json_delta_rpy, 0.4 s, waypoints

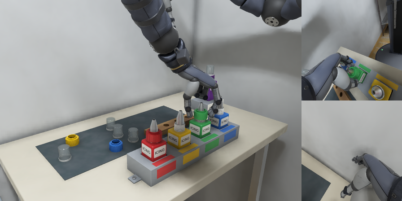R 681 -190 314, 0 0 -100, 100 0 0, 96, tips 15 -12 123, 21 106 124, 4 106 125, -13 107 122, -28 104 102. L 389 -47 105, 0 0 -100, 55 84 0, 43, tips 15 -18 124, 24 -76 125, 6 -76 126, -10 -40 59, -22 -40 54. Camera 20 504 374, 67 -66 -34, -70 -72 0

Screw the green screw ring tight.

{"right": {"position": {"x": -0.4, "y": -0.3, "z": 0.2}}, "left": {"position": {"x": -1.2, "y": -3.2, "z": 2.0}, "rotation": {"roll": -0.3, "pitch": 0.3, "yaw": 50.9}, "grip": 0.46, "thumb": {"thumb_x": 0.1, "thumb_y": -0.2, "thumb_z": -0.1}, "index": {"index_x": 0.0, "index_y": -0.4, "index_z": 0.0}, "middle": {"middle_x": 0.0, "middle_y": 0.1, "middle_z": 0.0}, "ring": {"ring_x": 0.0, "ring_y": 0.1, "ring_z": 5.9}, "little": {"little_x": 0.2, "little_y": 0.4, "little_z": 4.9}}}
